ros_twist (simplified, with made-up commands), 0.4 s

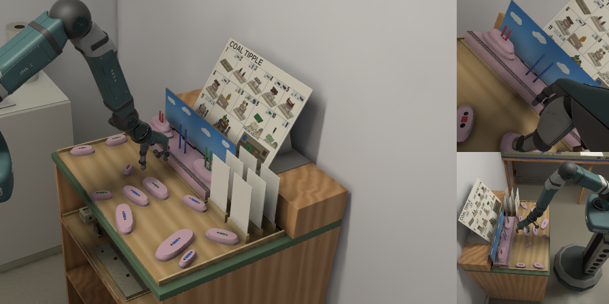R 598 168 79, 1 5 -100, 98 22 2, 45, tips 15 5 124, 15 87 125, 6 43 74. Camera -8 -1338 1161, 42 73 -54, 89 -46 7

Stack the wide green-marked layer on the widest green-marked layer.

twist: {linear: {x: -0.046, y: -0.087, z: -0.069}, angular: {x: -0.12, y: -0.05, z: 0.03}}
gripper: {position: 0.045}
thumb: {thumb_x: 0.000, thumb_y: 0.000, thumb_z: 0.000}
index: {index_x: 0.000, index_y: 0.000, index_z: 0.000}
middle: {middle_x: 0.000, middle_y: 0.000, middle_z: 0.000}
